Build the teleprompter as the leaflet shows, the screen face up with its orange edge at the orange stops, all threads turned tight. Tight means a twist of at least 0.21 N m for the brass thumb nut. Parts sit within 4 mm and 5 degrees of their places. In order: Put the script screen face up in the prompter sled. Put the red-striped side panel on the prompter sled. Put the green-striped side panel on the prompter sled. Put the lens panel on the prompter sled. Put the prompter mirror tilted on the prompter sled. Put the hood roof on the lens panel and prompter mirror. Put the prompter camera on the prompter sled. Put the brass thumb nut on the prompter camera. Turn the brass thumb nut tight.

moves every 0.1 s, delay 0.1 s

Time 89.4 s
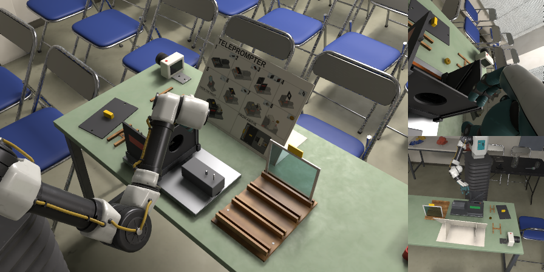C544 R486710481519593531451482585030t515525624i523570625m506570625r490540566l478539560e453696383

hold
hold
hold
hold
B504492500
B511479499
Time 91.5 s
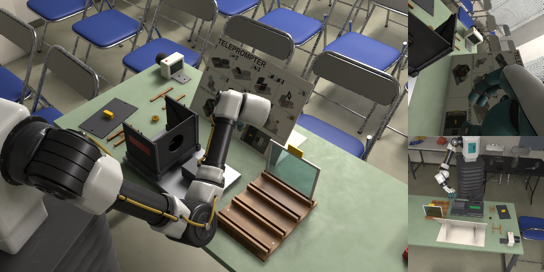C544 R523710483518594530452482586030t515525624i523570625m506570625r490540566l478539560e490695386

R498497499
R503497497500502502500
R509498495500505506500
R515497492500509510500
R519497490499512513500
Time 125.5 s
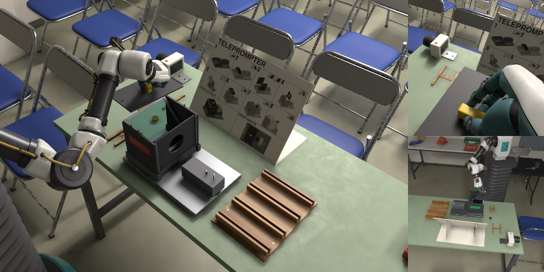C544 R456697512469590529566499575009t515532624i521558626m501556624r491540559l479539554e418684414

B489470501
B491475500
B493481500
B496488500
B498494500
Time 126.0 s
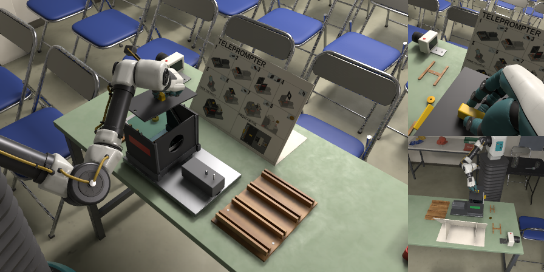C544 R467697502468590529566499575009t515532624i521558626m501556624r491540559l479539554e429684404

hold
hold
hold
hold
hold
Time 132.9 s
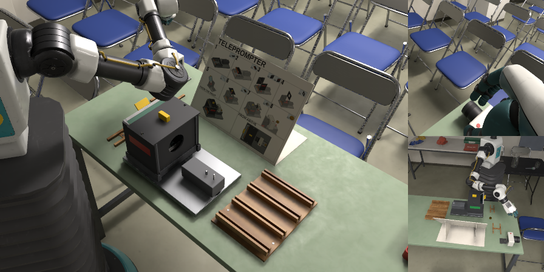C544 R449698606457589516523494597036t510522624i521572625m504573625r491540559l479538554e471676492

B507491522
B503496510
hold
hold
hold
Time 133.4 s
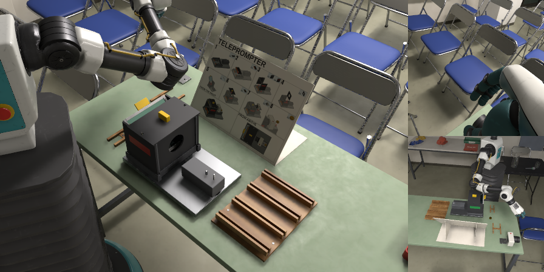C544 R442698613457589514518493598036t510522624i521572625m504573625r491540559l479538554e471676504

hold
hold
hold
hold
hold
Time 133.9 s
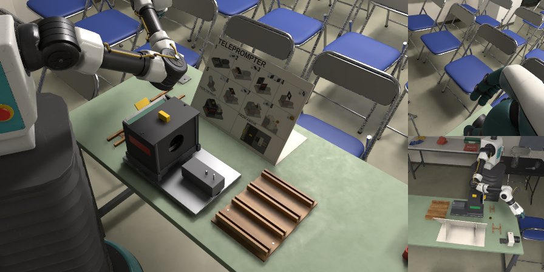C544 R443698613456589514518494598036t510522624i521572625m504573625r491540559l479538554e470676504

R504505500499503499500t505493500i503507500m503507500r499500506l500501505
R510514502499507499500t505481500i503519500m503518500
R517526505498513498500t504471500i502529500m502529500
R523533507497516498500t501474499i501526499m501526500r500500502
R526538508496519497500t500484498m500516500r500500502
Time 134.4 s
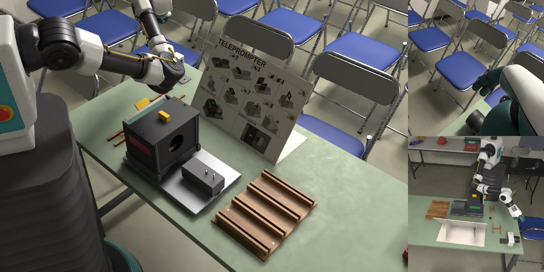C544 R448705615459590517528495596083t515498625i524597626m506596626r490540565l479539559e469679503

R527539509496519497500
R526540509496520497500
R527539509497519497500
R525536508497518496500
R522531507497516497500
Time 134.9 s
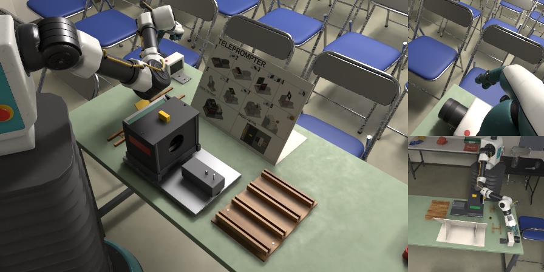C544 R461724619469592522556499583096t515488623i524606624m506606625r490540566l479539559e458687506

R515523504498512497500
R509514502499508498500
R504505500
hold
R500498499
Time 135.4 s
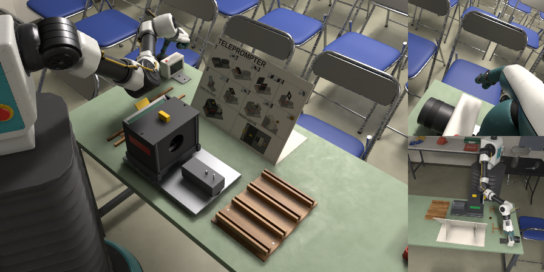C544 R468733621475594523567500574096t515488623i524606624m506606625r490540566l479539559e450690511

hold
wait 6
Rt500495498i498509496m498512497
hold
Rm498511498
hold
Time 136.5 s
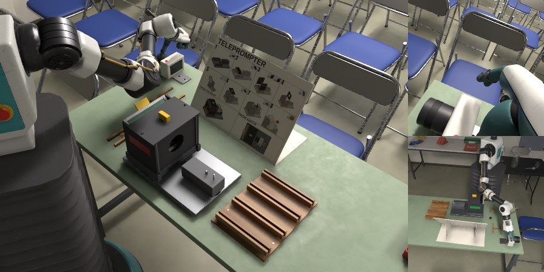C544 R468733621475594523567500574096t515485622i522611622m505615623r490540566l479539559e450690511

hold
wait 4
R498508500
R497518501500501500500
R495528502
R495530503
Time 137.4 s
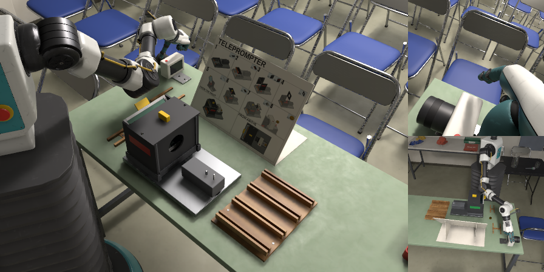C544 R467736621475594523567500574096t515483621i522613621m504620623r490540566l479539559e448690512

R495527502
R496518502
R498508500
hold
hold
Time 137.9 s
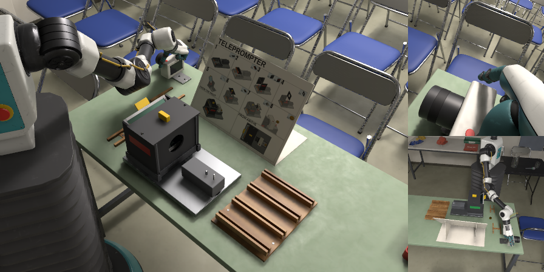C544 R466748623475594523568500574096t515483621i522613621m504620623r490540566l479539559e442691515

hold
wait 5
Rt500516503i502488504m502482502
hold
Rt500514502i501494502
R499498498t500506502i500498501m501494501
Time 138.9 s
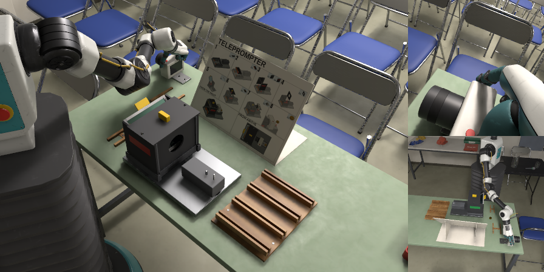C544 R466748623475594523568500573096t515490623i524608623m506605625r490540566l479539559e442691515

Rt500507502i500497501m500499500
Rt501523503i499489504m500491501r500501498l500501499
Rt502540501i499482505m500483500r500500497l500500498
Rt503552497i499476505m500476499r500500497l501500497
Rm500475499r500500497l501501497
Rt502549496r500500497l501501497
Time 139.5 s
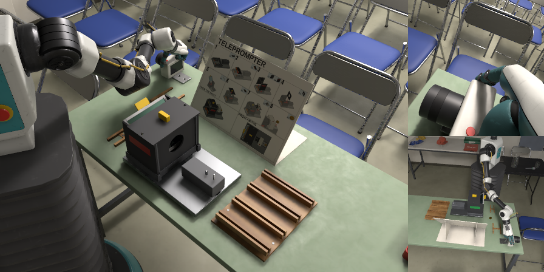C544 R466747623475594523568500573096t515494624i524607624m506603625r490540564l479539557e442691515

Ri498476505m500474499r500500497
Rt502548496r500500497l500500498
hold
Rt502546497i498473506m499471499r500501497l500500498
R499499499
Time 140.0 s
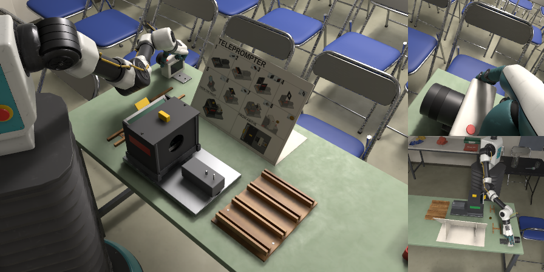C544 R466747623475594523568500573096t515496624i525609623m506605625r490540559l479540554e442691515

hold
Rt501546497m500471499r500501499l500501499
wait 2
Rt499492499i497497501m498486501l501500500
Rt499490498m497485501
Rt499490498
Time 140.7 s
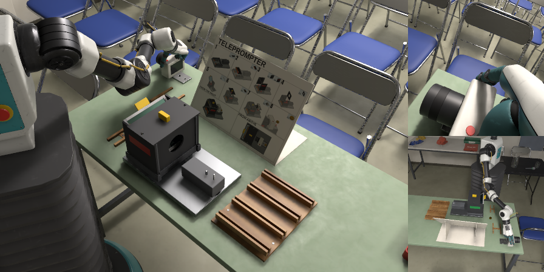C544 R466747623475594524568500573096t515489623i523607624m505603625r490542557l479541552e442691515

Rt499501500i499498500
Rt499508502i499499500
Rt499509503m500492500
Rm500491500
hold
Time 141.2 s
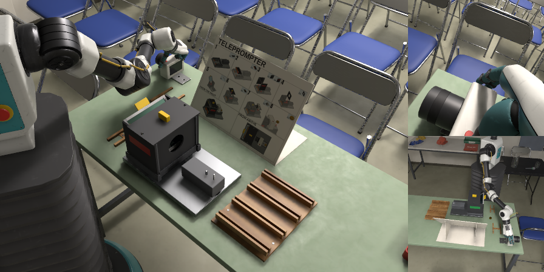C544 R466747623475594523568500574096t515482620i521605624m503599625r490542557l479541552e442691515

hold
R499490499
R498479498
R494464496501497500500
R488453491501494500500t499505502m500492500
R482449485501491499500m500494499
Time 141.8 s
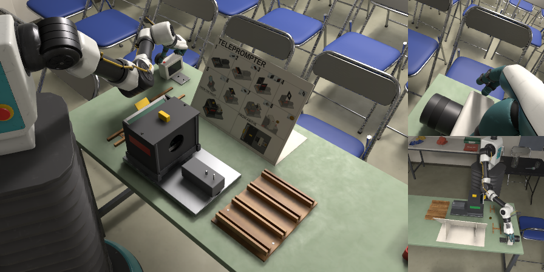C544 R465739622475594523566500575095t514488623i521605624m503592626r490542557l479541552e445691513

R478448482501488500500m499496500
R475449480501486500500
R475449481500486500500m500499500
R474449480500486500500
R474448481500486500500
